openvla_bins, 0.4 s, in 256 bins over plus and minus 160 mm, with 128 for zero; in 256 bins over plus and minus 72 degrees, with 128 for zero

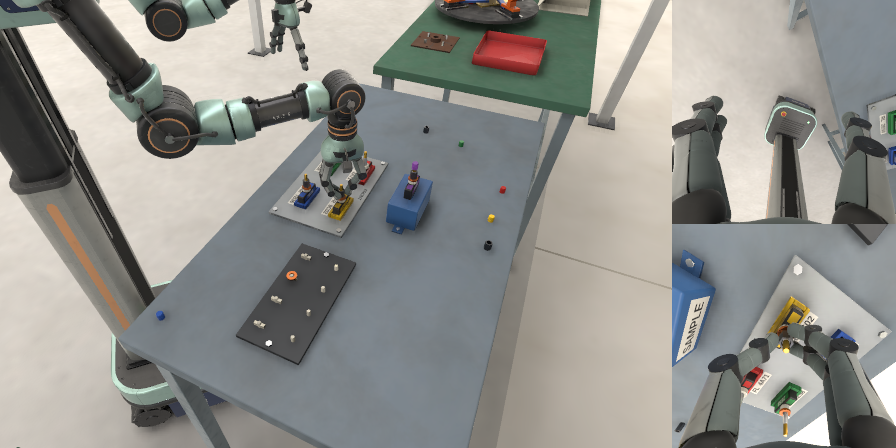R 14 -78 968, 1 71 70, -98 13 -12, 8, tips 0 -14 146, 12 12 147, -12 11 147. L -132 -482 1227, 1 71 70, 61 55 -56, 126, tips 0 75 145, 12 -74 147, -12 -74 147. Base. Camera 1512, 0 -71 -70

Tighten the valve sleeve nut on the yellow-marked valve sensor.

128 129 128 128 138 139 0 128 134 125 128 124 126 128 124 126 128 128 128 128 128 128 255 128 128 128 128 128 128 128 128 128 128 128 128
